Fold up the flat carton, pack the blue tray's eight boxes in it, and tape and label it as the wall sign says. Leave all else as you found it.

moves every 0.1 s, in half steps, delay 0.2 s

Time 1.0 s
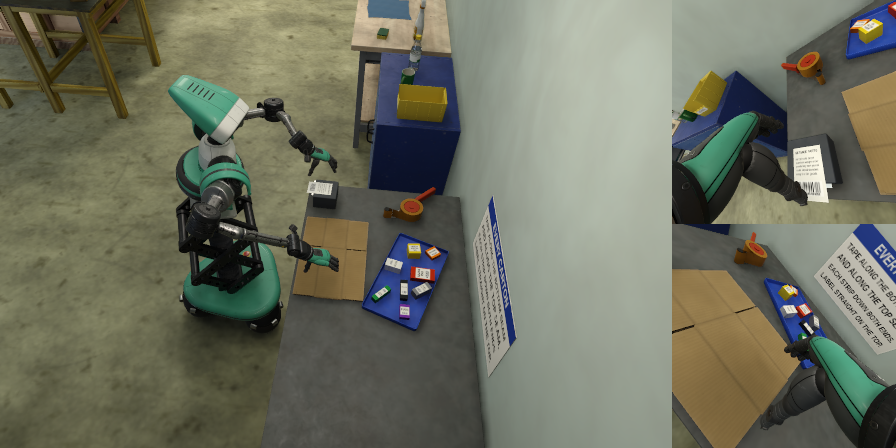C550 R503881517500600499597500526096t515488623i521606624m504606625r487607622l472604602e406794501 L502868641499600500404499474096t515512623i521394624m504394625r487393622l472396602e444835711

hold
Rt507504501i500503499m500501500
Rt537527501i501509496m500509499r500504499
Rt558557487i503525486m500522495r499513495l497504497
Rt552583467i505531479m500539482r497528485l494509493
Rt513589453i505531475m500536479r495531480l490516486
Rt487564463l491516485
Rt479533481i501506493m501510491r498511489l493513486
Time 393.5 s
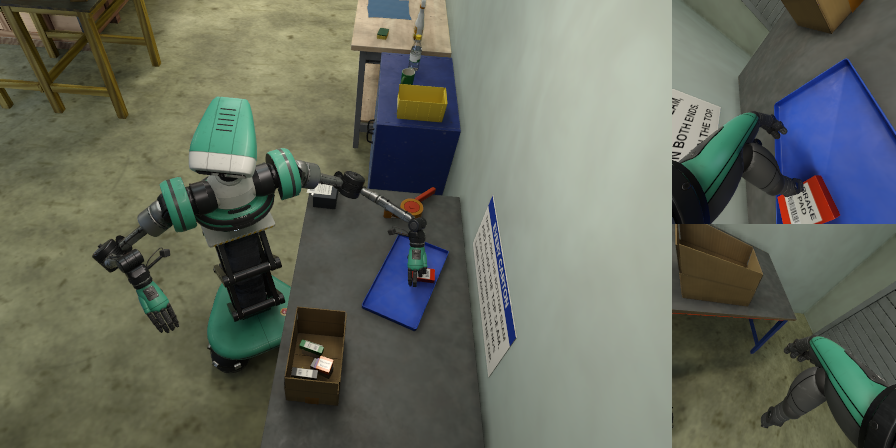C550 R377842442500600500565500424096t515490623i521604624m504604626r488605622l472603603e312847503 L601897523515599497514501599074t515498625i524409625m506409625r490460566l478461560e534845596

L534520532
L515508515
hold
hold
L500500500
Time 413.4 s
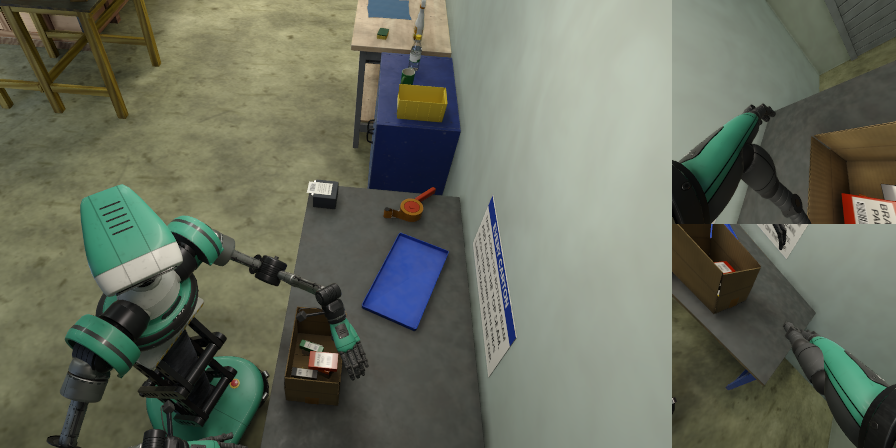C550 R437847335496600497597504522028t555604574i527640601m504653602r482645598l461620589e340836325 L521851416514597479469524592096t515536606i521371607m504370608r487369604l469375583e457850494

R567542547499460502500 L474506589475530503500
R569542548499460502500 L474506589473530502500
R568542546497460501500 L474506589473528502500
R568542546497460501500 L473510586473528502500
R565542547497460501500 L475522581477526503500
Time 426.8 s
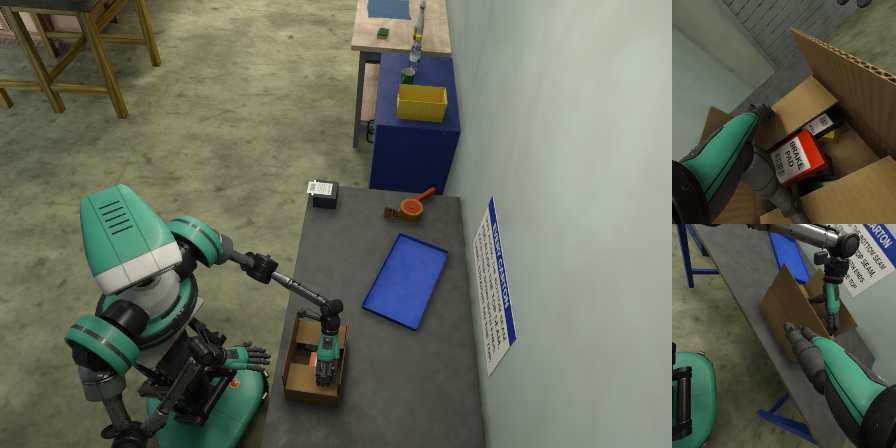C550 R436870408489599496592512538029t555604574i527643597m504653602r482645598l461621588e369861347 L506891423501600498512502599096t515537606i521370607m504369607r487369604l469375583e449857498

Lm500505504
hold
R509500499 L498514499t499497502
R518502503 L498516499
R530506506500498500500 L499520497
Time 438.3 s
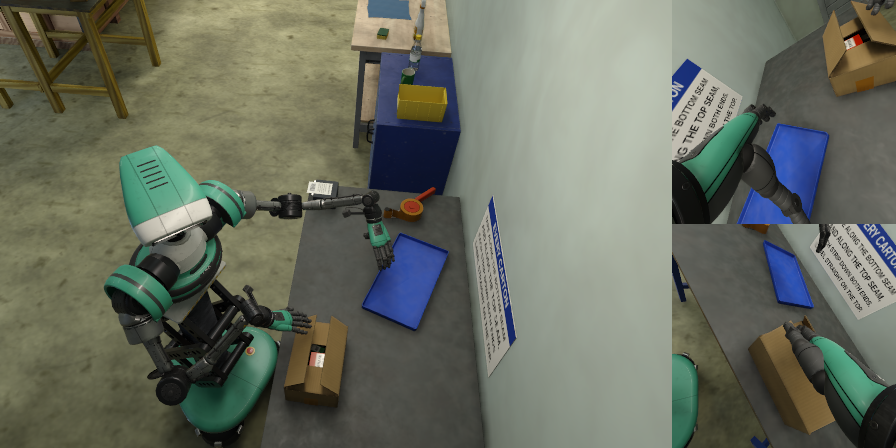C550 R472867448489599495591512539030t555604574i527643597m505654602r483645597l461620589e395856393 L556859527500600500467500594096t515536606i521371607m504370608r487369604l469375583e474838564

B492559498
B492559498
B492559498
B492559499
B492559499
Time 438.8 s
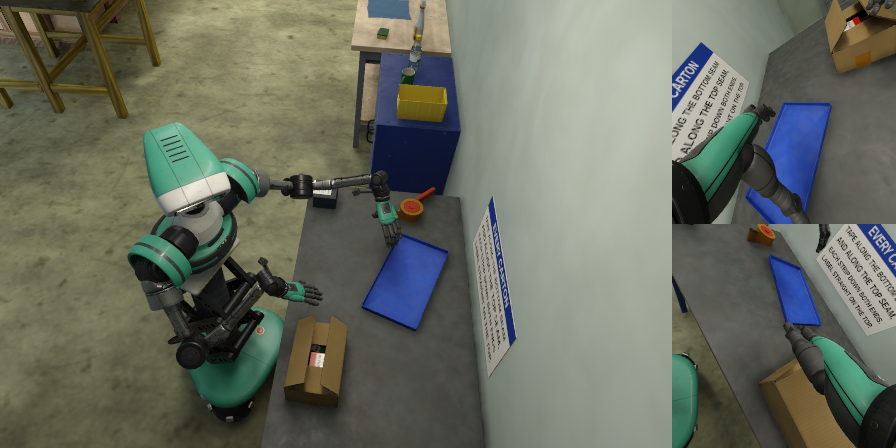C550 R480867473489599495591512539030t555604574i527643597m505654602r483645597l461621588e404856422 L564859553500600500467500595096t515536606i521371607m504370608r487369604l469375583e484838592

B492559499
B492557498
B492556499
B492554499
B493552499
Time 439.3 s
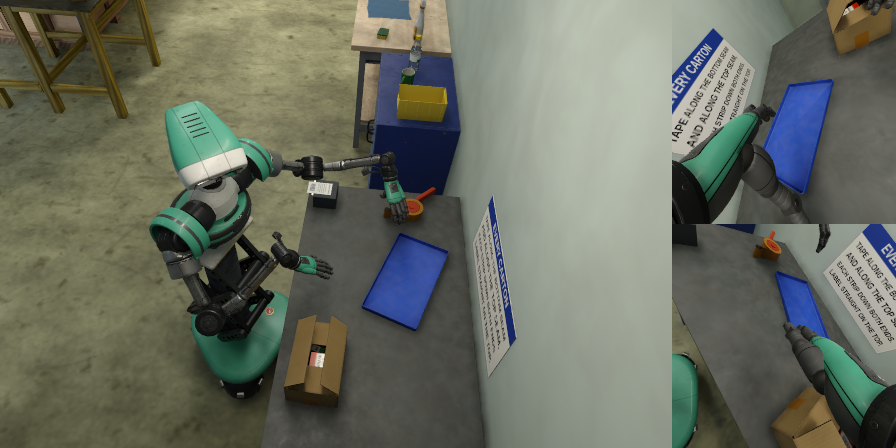C550 R489867501489599495592512538030t555604574i527643597m505654602r483645597l461621588e413856450 L574859580500600500468500595096t515536606i521371607m504370608r487369604l469375583e494838620

B493548498
B494546499
B494543499
B495540499
B495535499
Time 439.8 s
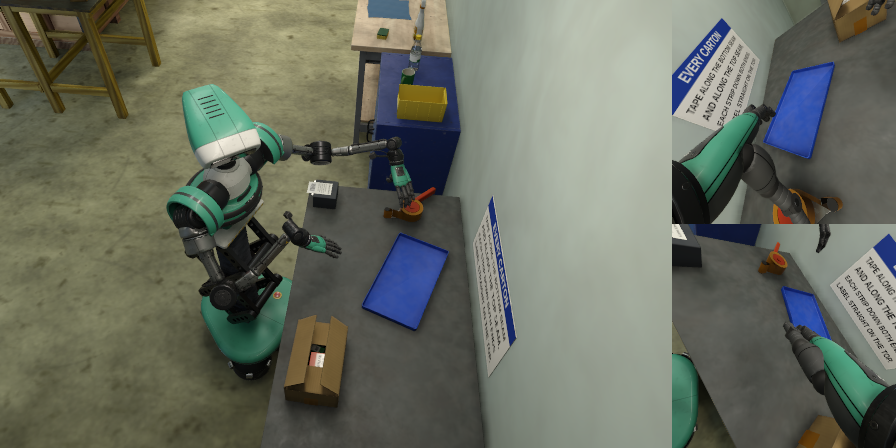C550 R498867526489599495592512538030t555604574i527643597m505654602r483645597l461621588e420856474 L583859605500600500468500595096t515536606i521371607m504370608r487369604l469375583e502838643

B495532499
B496528499
B497524500
B498519500
B498514500
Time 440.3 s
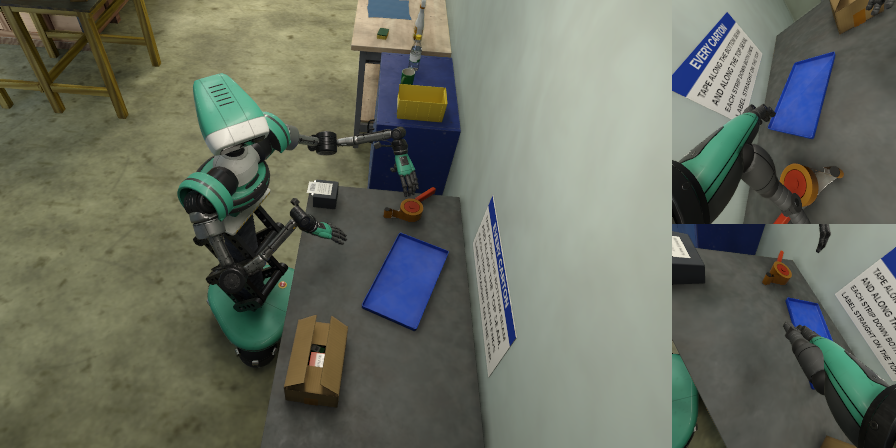C550 R502867539489599495592512538030t555604574i527643597m505654602r483645597l461621588e425856489 L587859618500600500469500595096t515536606i521371607m504370608r487369604l469375583e507838658

B498510499
hold
hold
hold
hold
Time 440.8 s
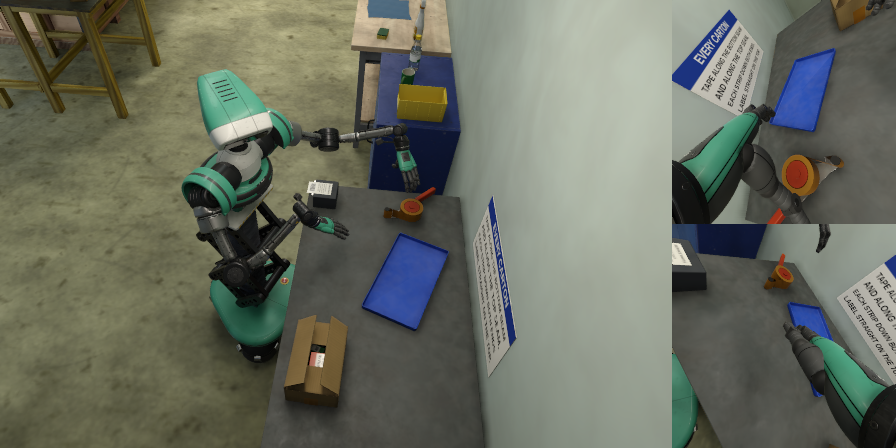C550 R503867543489599495592512538030t555604574i527643597m505654602r483645597l461621588e426856493 L589859622500600500469500595096t515536606i521371607m504370608r487369604l469375583e509838662

hold
hold
hold
hold
hold
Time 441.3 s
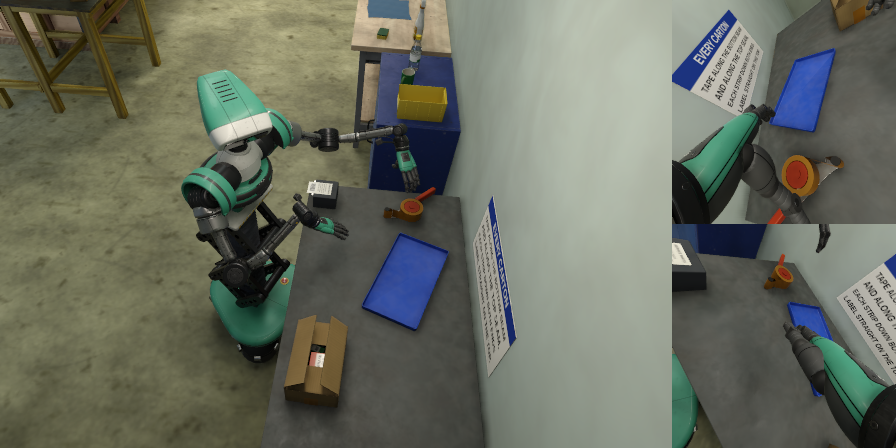C550 R503867543489599496592512538030t555604574i527643597m505654602r483645597l461621588e426856493 L589859621500600500469500595096t515536606i521371607m504370608r487369604l469375583e509838662

L500500500
R500510500e501510498 L500510500e500510500
R500524500e502524496 L500526500e502526501
R500542500e504540495 L500542500e502544501
R501550498e504548495 L500552500e504552502
R501554498501500503500e502552494 L500556500e504554502
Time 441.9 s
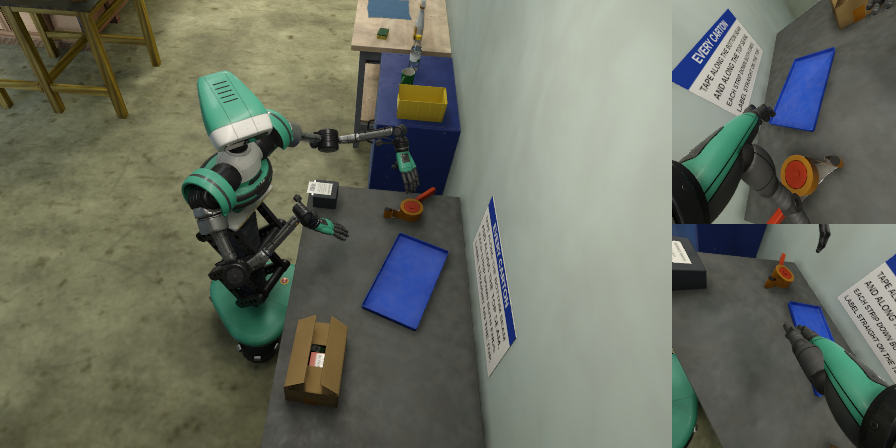C550 R503870543489599496592512538030t555604574i527643597m505654602r483645597l461621588e426860492 L589862621500600500469500595096t515536606i521371607m504370608r487369604l469375583e509843662

R500548500e504550495 L500550500e504550502
R499542502500500500500e507546494 L500542500500500500500e506546502
R499540502e507546494 L500538500e506546502
R498540499e507548494 L500540500e505546504
R498540499e509548495 L500538500e505548504
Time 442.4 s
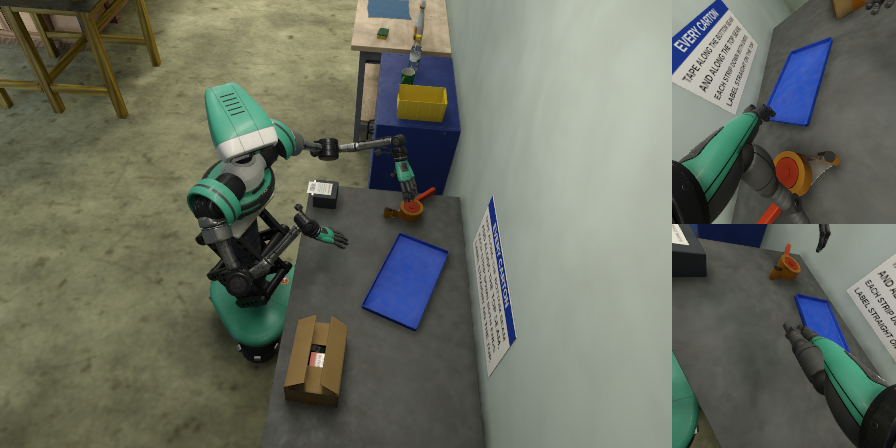C550 R504883543488599496592513538030t555604574i527643597m505654602r483645597l461621588e427873491 L589875621499600500469500595096t515536606i521371607m504370608r487369604l469375583e509856663

R500540500e510550496 L500540500e507548505
R500542500e511550494 L499542502e505550504
R500540500e511550494 L499540502e506550507
R500532500e516548494 L500530500e508546508
R500518500e519540495 L498516499e508536506
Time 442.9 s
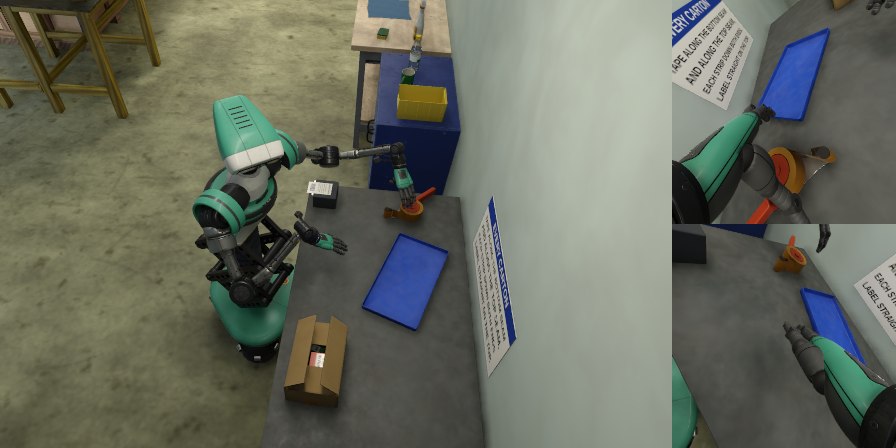C550 R503895543488599496592513538030t555604574i527643597m505654602r483645597l461621588e430886490 L589887621500600500469500595096t515536606i521371607m504370608r487369604l469375583e510869665

R500504500 L498502499e505518504
R498496499499500497500 L499496502
hold
R497502501500500500500 L497502501
hold
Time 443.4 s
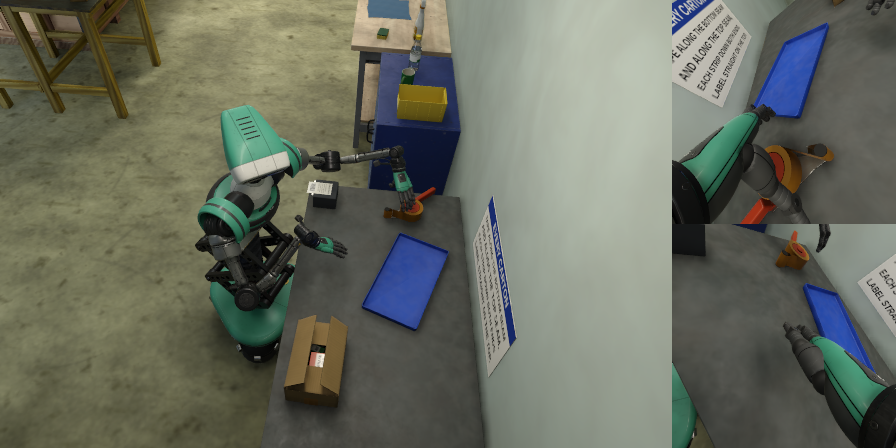C550 R504897543489599495592512538030t555604574i527643597m505654602r483645597l461621588e432891489 L589889621500600500469500595096t515536606i521371607m504370608r487369604l469375583e512873666

R501502498 L504502500t500497504i500504504m500503503r500504504l501503504
R501496492506502502500 L519502501t500496505i500506504m500505504r500505505l501504505
R502488484513506505500 L537502505i500506505m500505505l501504505
R503480473522510509500 L563504509t500497503i500506504m500505504r500505504l501505505
R505474463528514512500 L578502511501498498500t500497502m500505504r500505504l501504504
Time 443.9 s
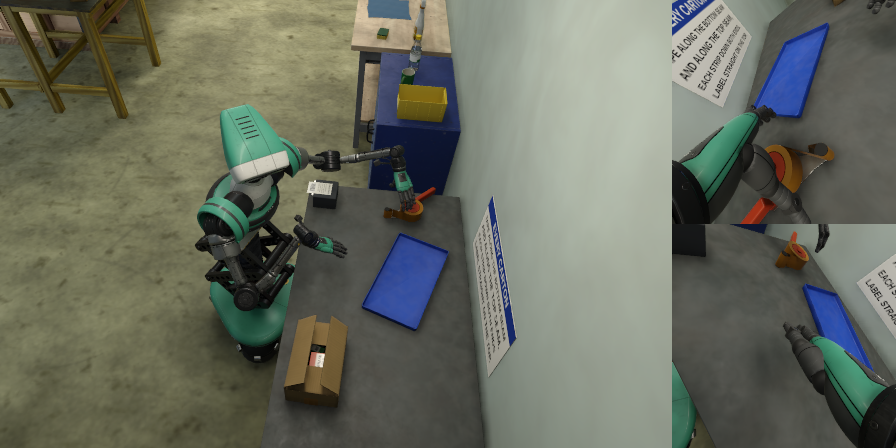C550 R503896542488599498592512537030t555604574i527643597m505654602r483645597l461621588e432891489 L591889622499600500469500595096t515533610i521375611m504373611r487373608l470378587e514872663

R506470455531516513500 L566502508t500497502r500504503
R507468453533516514500 L543502505t500497502
R504468454535516515500 L520500504t500499501i500499500m499500500
R503468456535516515500 Lt500498501i500502501m500501500
R504468454533516514500 Li500500501m500499500
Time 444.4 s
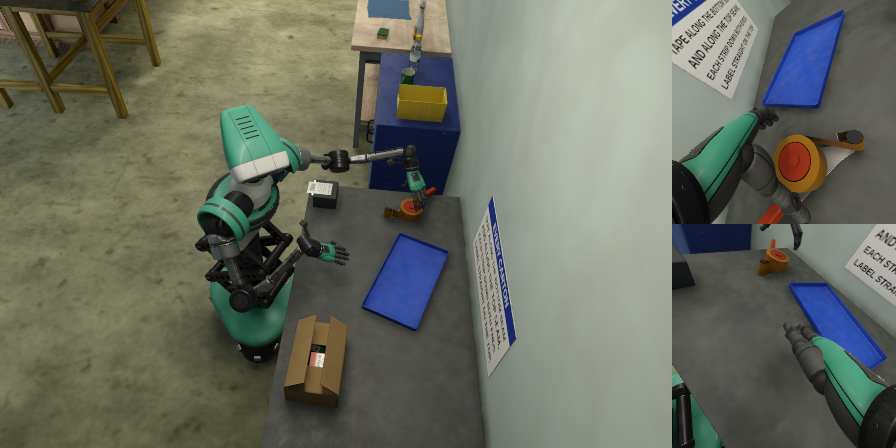C550 R505888532478593529595514528030t555604574i527643597m505654602r482645597l461621588e429891487 L606889624500600500468500595096t515528614i521379614m504379616r487378612l471382591e522863655

R504468454533516514500 Lt500501500i501500500
R504470454533516514500e493494491 Lt500501500i500499500m500499500
R503470456535516515500e488486478 Lt501500500
R504470454533516514500e489486480 Lt500499500
R504470454534516512500e493494491
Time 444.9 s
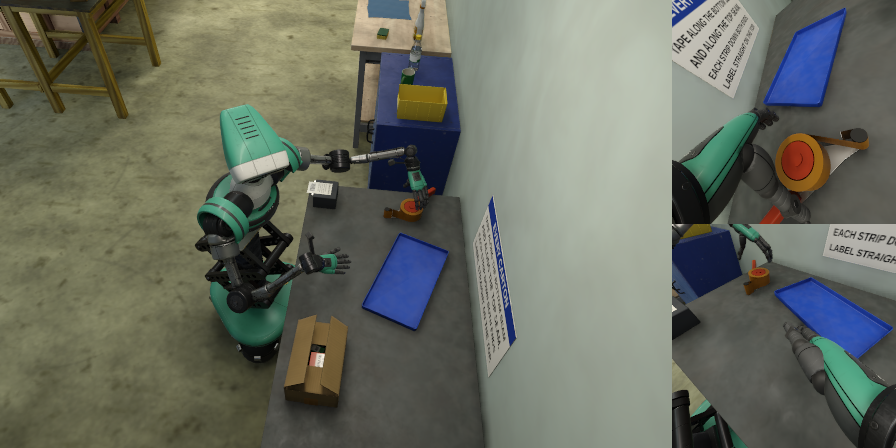C550 R505879522474577559596518519030t555604574i527643597m505654602r482645597l461621588e427889485 L606889624500600500468500595096t515528614i521379615m504378616r487378612l471382591e522863655

R503470456536516513500
R503472456535516515500
R503472456533516514500
R503470456533516514500
R503470458535516515500
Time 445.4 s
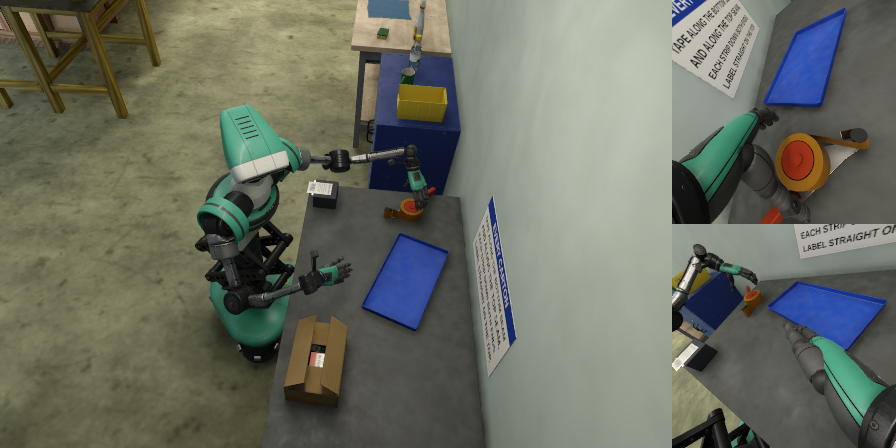C550 R507871511477552582596525511030t555604574i527643597m505654602r482645597l461621588e426888484 L606890624500600500468500595096t515527614i521379615m504378616r487378612l471382591e522863655

R503470458535516515500
R502472460533516514500
R500472459533516514500
R500472459536516513500
R502472460536516513500
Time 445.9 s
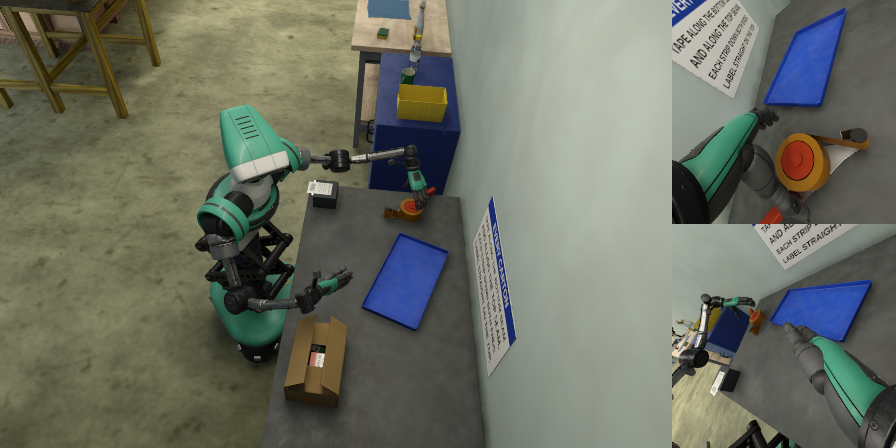C550 R507862501485522596594534507030t555604574i527643597m505654602r482645597l461621588e426888484 L606890624500600500468500595096t515527614i521379615m504378616r487378612l471382591e522863655

R502472460535516515500
R500472459533516514500
R500472459533516514500
R501474461536516513500
R501476461536516513500
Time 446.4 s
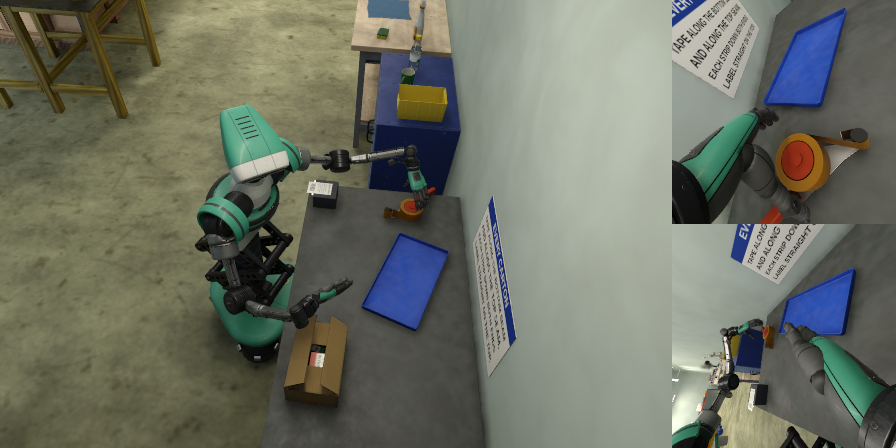C550 R508855492497494600590543505030t555604574i527643597m505654602r482645597l461621588e425889484 L606890624500600500468500595096t515527614i521379615m504378616r487378612l471382591e522863655

R501476461536516513500
R500474463533516514500
R500474463533516514500
R499474465534516512500
R500478470530514511500
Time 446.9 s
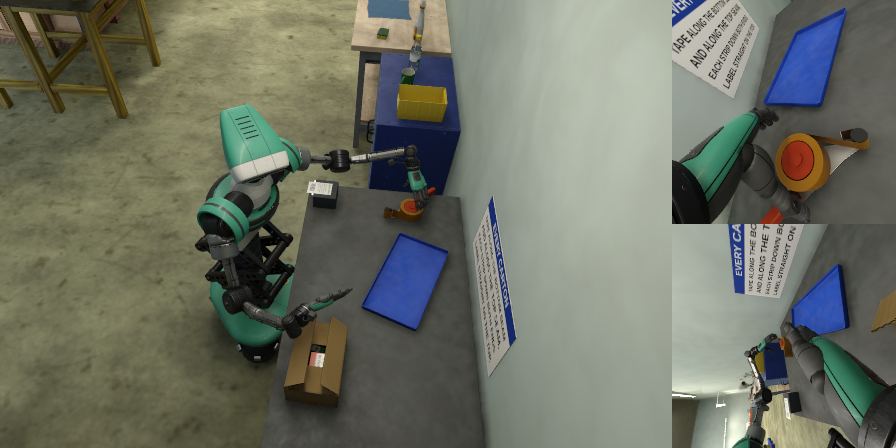C550 R509847482513465593585552507030t555604574i527643597m505654602r482645597l461621588e423891485 L606890624500600500468500595096t515527614i521379615m504378616r487378612l471382591e522863655

R498484478522510509500
R500490485515506506500
hold
hold
hold
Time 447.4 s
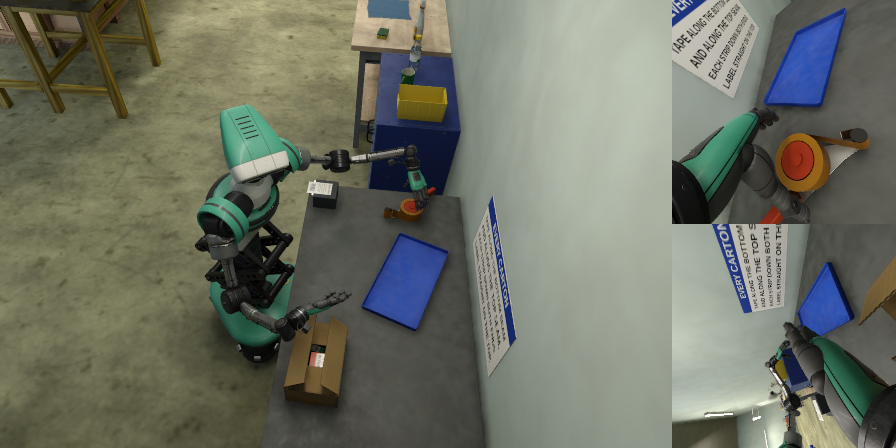C550 R510842475525449582582556510030t555604574i527643597m505654602r482645597l461621588e422892486 L606889624500600500468500595096t515527614i521379615m504378616r487378612l471382591e522863655

L500512500
L500528500
L500548500
L500556500500498500500
L500558500
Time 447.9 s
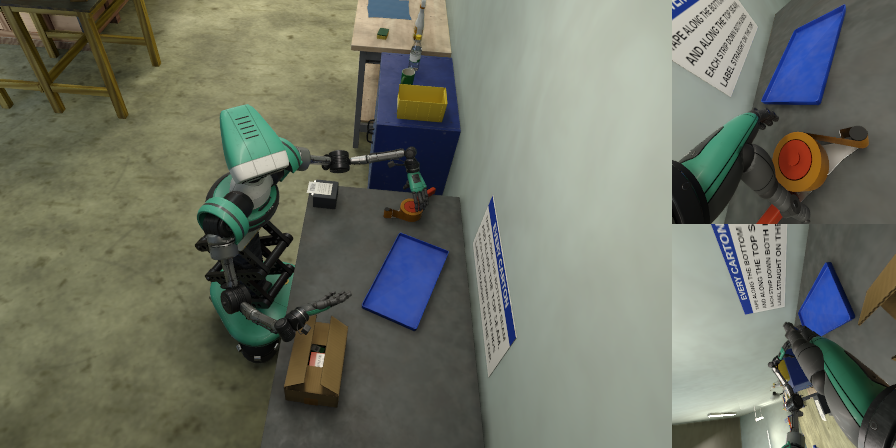C550 R510842475525448582582556510030t555604574i527643597m505654602r482645597l461621588e422892487 L606895624500600500468500595096t515527614i521379615m504378616r487378612l471382591e522865655

L500552500
L500540500
L498528499
hold
L500504500
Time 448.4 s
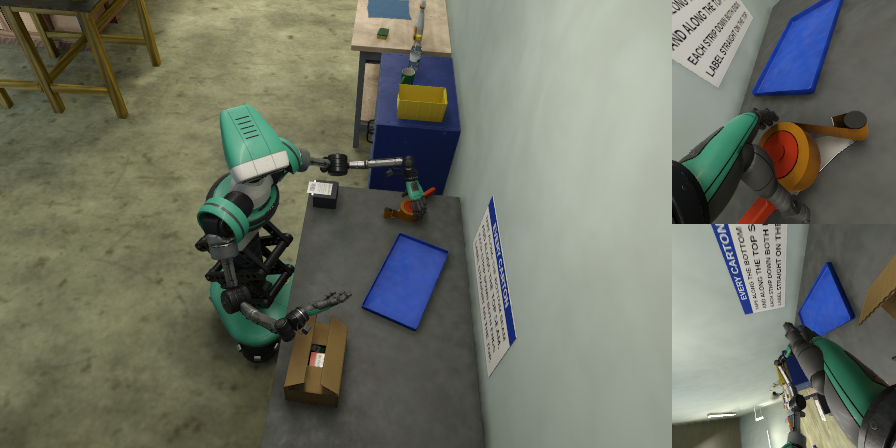C550 R510842475525448582582556510030t555604574i527643597m505654602r482645597l461621588e422892487 L606907624500600500467500594096t515527614i521379615m504378616r487378612l471382591e520869654

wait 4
L500498500
L500496500
hold
hold
hold
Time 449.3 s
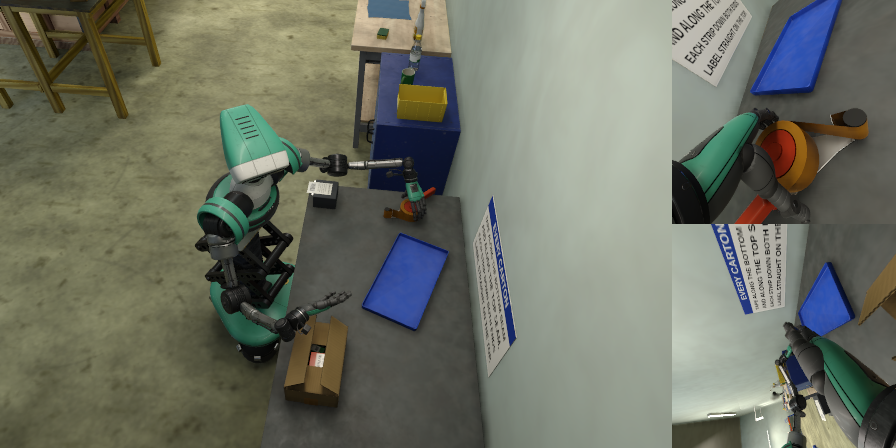C550 R510842475525448582582556510030t555604574i527643597m505654602r482645597l461621588e422892487 L606907624500600500467500594096t515527614i521379615m504378616r487378612l471382591e520869654

Lt500496503i500506504m500505504r500505504l501503503
Lt500495503
Li500506504m500506504r500505504l500503503
Li500506504m500506504r500506504l500504504
Lt500499501i500506503m500506503r500506504l500505504
Lt500499501i500502501m500506503r500507503l500505504
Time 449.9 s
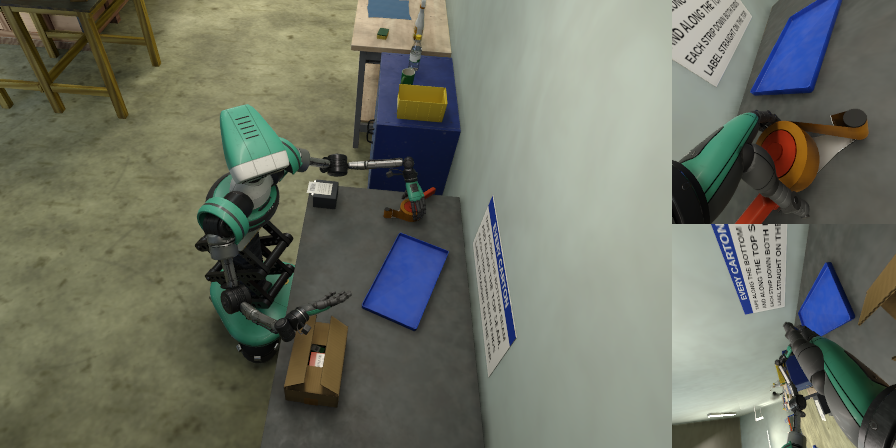C550 R510842475525448582582556510030t555604574i527643597m505654602r482645597l461621588e422892487 L606907624500600500467500594096t515522617i521386619m504385620r487384617l472385595e520869654

Lt500498502m500506503r500507503l500505504
Lt500497502i500499499m500505503r500506502l500507505
Lt500496502m500502501l500507504
Lt500493503m500499499r500504501
Lt500494503i500499500r500506500l500501501
